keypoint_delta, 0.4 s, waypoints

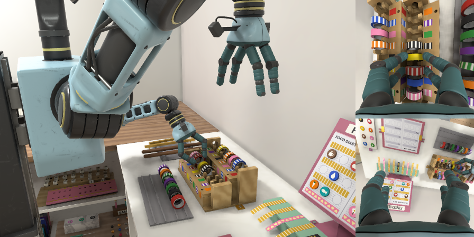R 142 116 604, 0 100 0, -47 0 88, 112, tips 19 -66 131, 19 66 131, -19 66 131, -19 -66 131. L 60 435 917, 48 79 -38, -88 41 -26, 27, tips 19 23 130, 19 -21 130, -19 -27 131, -19 27 131. Base. Camera 532, -1 30 95, 100 3 0

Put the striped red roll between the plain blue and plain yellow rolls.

R501500499 L500509500486506496514493505t500507501i500491501m500497500r500503500 B500500500
